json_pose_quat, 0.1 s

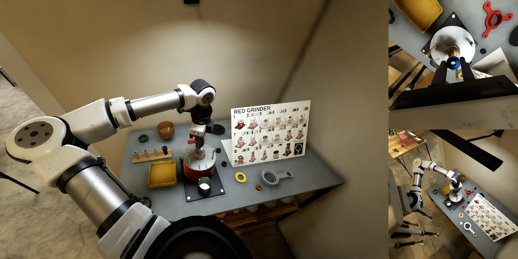R 625 6 208, 0 0 -100, 97 -25 0, 32. Base. Head 4 44. Camera 252 5 634, 72 5 -69, 6 -100 0
{"arm": {"position": [0.625, 0.006, 0.208], "rotation": [0.001, 0.791, 0.612, 0.001], "gripper": 0.032}, "base": [0.000, 0.000, 0.000], "head": [0.065, 0.761]}

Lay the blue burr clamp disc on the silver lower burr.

{"arm": {"position": [0.623, 0.006, 0.196], "rotation": [0.002, 0.790, 0.613, -0.001], "gripper": 0.021}}
